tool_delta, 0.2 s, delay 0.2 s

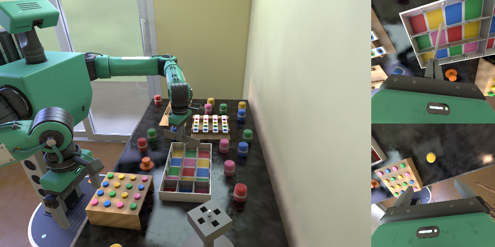R -268 444 388, 0 100 0, -28 0 -96, 110. L -39 563 834, -1 100 1, -49 0 -87, 2. Base. Camera 684, -2 51 86, 100 4 0

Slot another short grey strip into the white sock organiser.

R500500500 L562572500500501461498 B500500500
